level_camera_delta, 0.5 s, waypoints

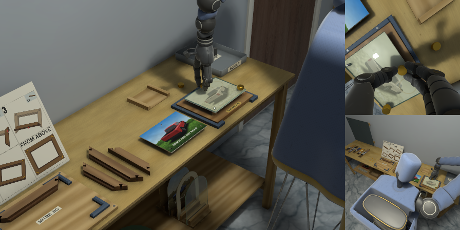R 128 1182 1970, 1 100 0, -25 0 97, 14, tips 0 -23 176, 15 14 178, -15 13 178. Base. Camera 1253, 0 56 83, 100 0 0

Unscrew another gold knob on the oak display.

R499499499500518500505t500497500i500503500m500503500 B500500500
